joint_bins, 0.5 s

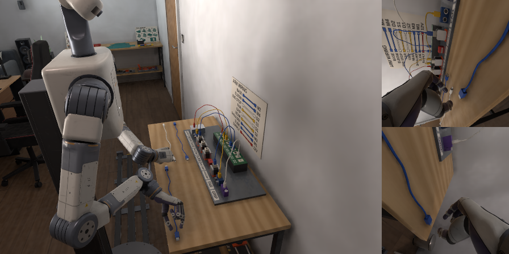R joints -19 23 -49 109 -56 -90 44, 275 -229 58, -1 -71 -71, 100 -3 3, 13, tips 15 27 125, 15 66 126, 7 44 74, -10 41 66, -21 39 59. L joints -5 26 -64 106 -48 -98 49, 294 195 58, 4 70 -71, -100 2 -4, 11, tips 15 -28 124, 15 -65 125, 6 -43 75, -10 -41 66, -22 -39 60. Torso joints 886. Base. Camera 214 -896 850, 18 86 -48, 97 -22 -4

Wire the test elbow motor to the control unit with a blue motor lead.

130 123 127 116 127 132 134 31 128 128 128 128 128 128 128 128 128 128 128 128 128 128 128 128 125 126 117 126 135 133 31 128 128 128 128 128 128 128 128 128 128 128 128 128 128 128 128 128 128 128
